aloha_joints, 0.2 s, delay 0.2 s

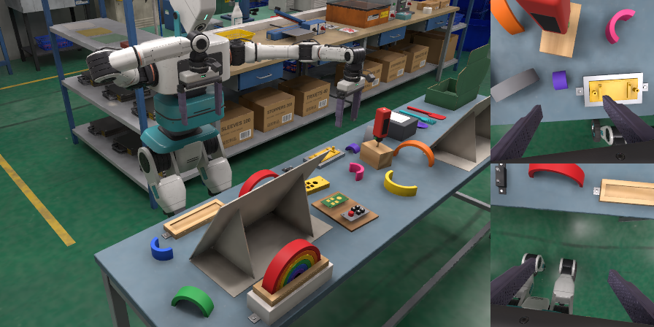R joints 120 39 -90 116 -61 96 -102, 347 -135 245, 0 0 -100, 0 -100 0, 128. L joints 89 55 -77 70 85 -102 23, 534 426 142, 0 -1 -100, 14 -99 1, 107. Torso joints 312. Base. Camera 1539 -881 865, -68 54 -50, 62 79 0
[1.561, 0.953, -1.336, 1.219, 1.492, -1.783, 0.403, 0.83, 2.086, 0.687, -1.573, 2.024, -1.068, 1.682, -1.776, 1.00, 0.312, 0.000, 0.000, 0.000]

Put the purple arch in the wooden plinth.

[1.541, 0.882, -1.348, 1.000, 1.439, -1.727, 0.252, 0.46, 2.086, 0.687, -1.573, 2.024, -1.068, 1.682, -1.775, 1.00, 0.312, 0.000, 0.000, 0.000]
